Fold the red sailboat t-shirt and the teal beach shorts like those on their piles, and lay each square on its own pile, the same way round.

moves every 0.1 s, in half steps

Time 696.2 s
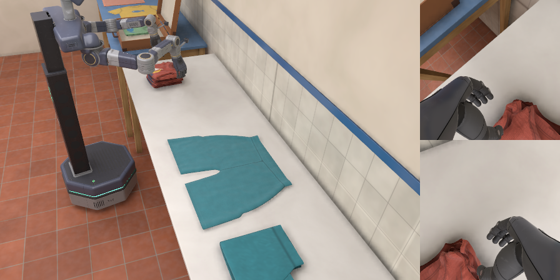C538 R449775784470578555562560449052t515514624i521581625m504581625r487581621l472583609e413721698 L416775845530578445509440420052t515486625i521419625m504419625r488419622l473416609e328735868

R504522522500514516500 L520520492486484506500
R504520522501514514500t500497500i500502500m500502500r500502500l500502500 L520520492487486507500t500503500i500498500m500498500r500498500l500498500
R502520522501514514500 L520520492487488507500r500498500
R502518522502512513500t500498500i500502500m500502500r500502500l500502500 L517518493488488505500t501502500i500498500m500498500r500498500l500498500
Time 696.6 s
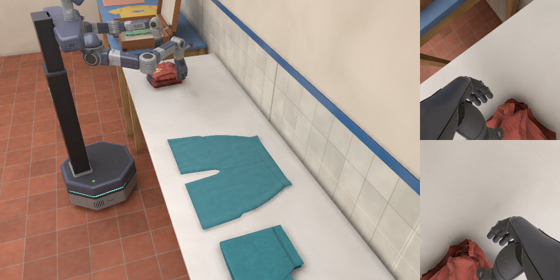C538 R450780789467573559548567444057t515511624i521583625m504583625r487583621l472586609e414725706 L421780843532574440521433429057t514489625i521417625m504417625r488417622l472414609e333737863

R503516520502510510500 L514516494491488504500r500498500
R500512516500510509500 L512514495491490504500
R497506514 L507508495t500501500
R494500511 L505500491
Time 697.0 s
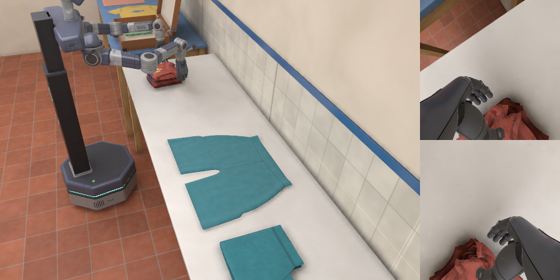C538 R451783793466571562540570441059t514510624i521584625m504584625r487585621l472587609e414727711 L424783842534571438528430435059t515490625i521416625m504416625r488415622l472413609e336738860

R493498510 L504498488
R490498510 L505498487
R489498512e501494512 L505498487
R490500515 L505498487
